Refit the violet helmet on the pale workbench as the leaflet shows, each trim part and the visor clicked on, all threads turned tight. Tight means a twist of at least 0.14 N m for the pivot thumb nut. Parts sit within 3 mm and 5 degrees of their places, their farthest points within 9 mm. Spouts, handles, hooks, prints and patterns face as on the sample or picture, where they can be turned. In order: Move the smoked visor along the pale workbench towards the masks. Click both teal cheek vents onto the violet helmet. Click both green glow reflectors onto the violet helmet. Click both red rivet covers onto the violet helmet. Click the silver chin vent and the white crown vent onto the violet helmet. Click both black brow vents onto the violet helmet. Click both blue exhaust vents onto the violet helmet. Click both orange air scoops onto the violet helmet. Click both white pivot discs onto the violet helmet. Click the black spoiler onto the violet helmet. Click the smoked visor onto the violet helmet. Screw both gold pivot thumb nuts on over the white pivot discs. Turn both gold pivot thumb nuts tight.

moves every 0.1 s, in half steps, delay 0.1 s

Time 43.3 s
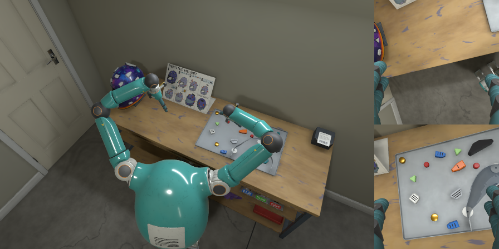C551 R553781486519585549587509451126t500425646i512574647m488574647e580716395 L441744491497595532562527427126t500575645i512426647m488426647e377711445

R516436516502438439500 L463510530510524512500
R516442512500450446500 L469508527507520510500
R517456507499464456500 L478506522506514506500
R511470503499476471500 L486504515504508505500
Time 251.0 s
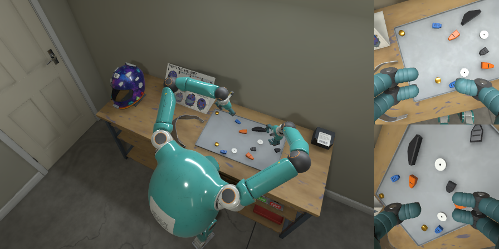C551 R613801462487590542530544416037t500473630i512526631m488526631e604718371 L545766487522593531569508428042t500530629i512471631m488471630e464720500

hold
hold
hold
hold
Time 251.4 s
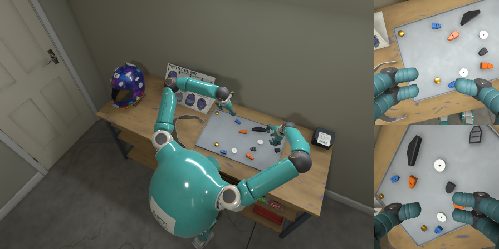C551 R614801461487590542530544416037t500473630i512526631m488526631e604718371 L546766487522593531569508428042t500530629i512471631m488471630e465720499

R500514500498500501500e512518498 L503514501498500501500e507522510
R500536500499500503500e528544495 L503532503499500503500e518552524
R502554499497500503500e539564492 L504550505497500503500e525576534
R503550501e540568487 L503550503e525584534
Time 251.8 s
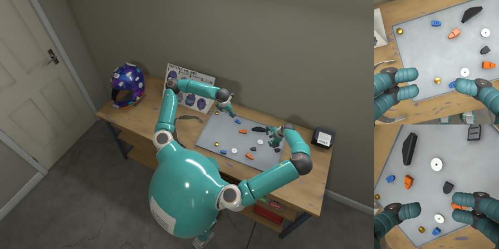C551 R614807461486590541530543415037t500473630i512526631m488526631e607723371 L546772487521593529568508427042t500530629i512471631m488471630e467726502

R500552500e539576485 L500554500e527588531
R500544500e533574483 L497546497502500499500e524580524
R500538500e527570485 L497542497e523572520
R500534500e523566486 L499536498502500499500e519566515
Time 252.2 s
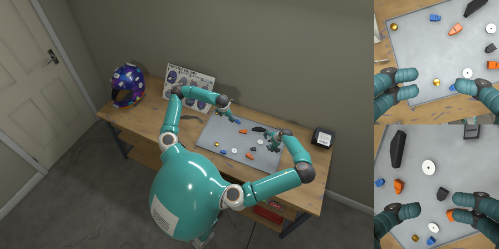C551 R614819461486590541530543415037t500473630i512526631m488526631e616740368 L546784487521593529568507427042t500530629i512471631m488471630e472745509

R500534500502500499500e521566487 L500534500e519560513
R500530500e517558488 L499530498e516552510
R500528500e515554493 L499530498e513548507
R500530500e515562493 L500532500502500499500e515552508
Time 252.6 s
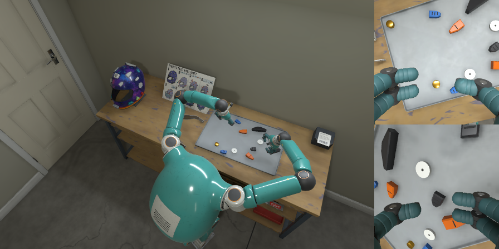C551 R614826461486590541530543415037t500473630i512526631m488526631e620754365 L546791487521593529568507427042t500530629i512471631m488471630e476758512

R500532500501500497500e516572491 L498534501e515558508
R500526500e515574489 L499528498e517554507
R500514500e514566491 L499516498502500499500e516542503
Re509542495 L499504498e513520500
